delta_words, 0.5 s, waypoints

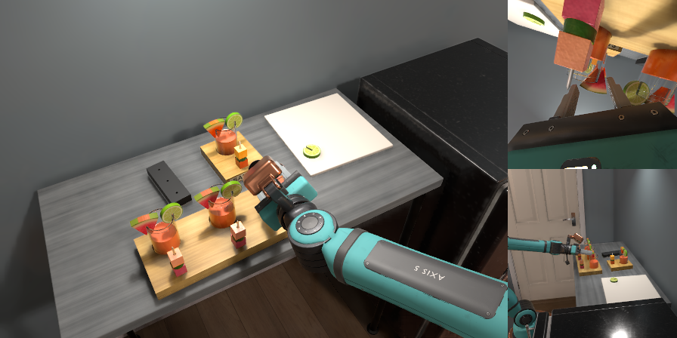R 0 628 613, -35 22 91, -77 48 -42, 52. Base. Camera 1625, -3 70 71, 100 5 0

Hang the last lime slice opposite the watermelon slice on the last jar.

R right 16 up 63 near 17 tipaway 7 ccw 4 tipright 31 B500500500
